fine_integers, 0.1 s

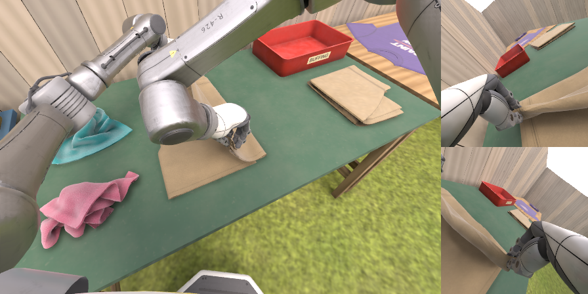R 471 17 145, 14 -14 -98, 71 -67 20, 0, tips 16 38 134, 25 53 135, 7 54 136, -11 51 132. L 855 202 84, 12 -15 -98, -64 74 -19, 2, tips 16 -35 135, 25 -53 135, 5 -55 136, -11 -52 132. Base. Head 6 52. Camera 132 9 540, 61 6 -79, 10 -100 0
47063,1719,14452,27130,11636,1121,0,1646,3783,13409,2485,5275,13529,692,5433,13570,-1110,5084,13164,85546,20187,8408,-10679,28751,-2816,218,1599,-3536,13482,2458,-5274,13525,542,-5474,13630,-1101,-5158,13182,0,0,0,986,8997

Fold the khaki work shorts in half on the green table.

47029,1731,14476,27136,11647,1127,0,2037,7022,11998,1979,3396,12629,563,4334,12998,-1111,5077,13164,86197,19174,8406,-10699,28718,-2809,0,2099,-7139,11887,2003,-3356,12608,540,-4290,13007,-1101,-5112,13162,-653,889,8,982,8997
